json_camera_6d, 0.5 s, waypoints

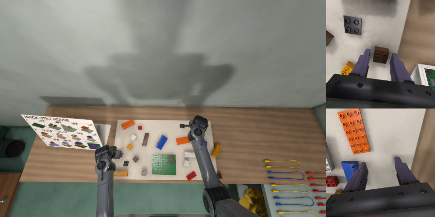R 202 157 901, 0 38 93, -18 -91 37, 61. L -313 315 873, 0 38 93, -100 -9 4, 46. Base. Head 0 68. Camera 1765, 0 -37 -93
{"right": {"position": [0.202, 0.157, 0.901], "rotation": [-0.984, 0.164, -0.069, -0.178, -0.911, 0.373], "gripper": 0.061}, "left": {"position": [-0.313, 0.315, 0.873], "rotation": [-0.095, 0.923, -0.374, -0.996, -0.086, 0.039], "gripper": 0.046}, "base": [0.000, 0.000, 0.000], "head": [-0.001, 1.187]}

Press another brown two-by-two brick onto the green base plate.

{"right": {"position": [0.202, 0.157, 0.901], "rotation": [-0.986, 0.156, -0.065, -0.169, -0.912, 0.373], "gripper": 0.061}, "left": {"position": [-0.313, 0.318, 0.882], "rotation": [-0.100, 0.922, -0.374, -0.995, -0.091, 0.040], "gripper": 0.006}, "base": [0.000, 0.000, 0.000], "head": [0.000, 1.187]}
